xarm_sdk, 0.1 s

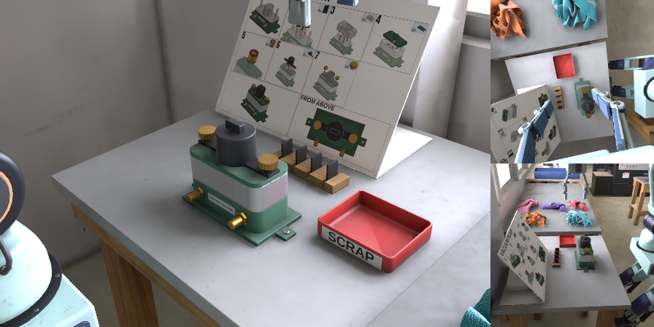R 461 -118 343, 0 0 -100, -100 -9 0, 91. Camera -55 -538 513, 57 64 -51, 73 -68 -5
arm.set_servo_cartesian([461.4, -118.3, 343.1, -179.7, 0.1, -84.6])
arm.set_gripper_position(557)

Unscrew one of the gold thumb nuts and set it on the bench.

arm.set_servo_cartesian([451.6, -103.6, 316.1, -180.2, 0.1, -112.1])
arm.set_gripper_position(312)
